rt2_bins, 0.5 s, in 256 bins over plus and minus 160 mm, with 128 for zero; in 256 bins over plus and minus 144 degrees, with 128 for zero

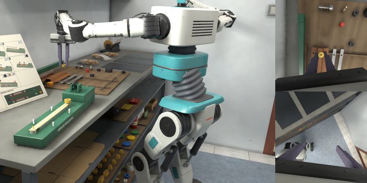R 360 -400 198, 0 0 -100, -13 -99 0, 128. L 573 358 78, 1 0 -100, -68 -73 -1, 24. Base. Camera -812 1140 428, 68 -67 -30, -69 -72 5

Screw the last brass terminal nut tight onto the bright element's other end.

0 128 128 128 128 128 128 0 74 160 142 128 128 146 254 128 128 128
